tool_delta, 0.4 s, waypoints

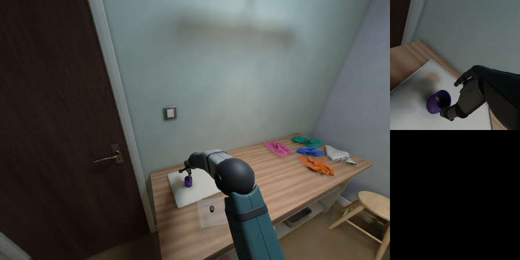R -45 646 649, 0 100 2, -32 -2 95, 41, tips 15 8 125, 15 85 125, 6 44 74. Base. Camera 1530, 0 44 90, 100 0 0

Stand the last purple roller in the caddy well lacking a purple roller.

R501498546500500500499t500499500i500501500m500500499 B500500500
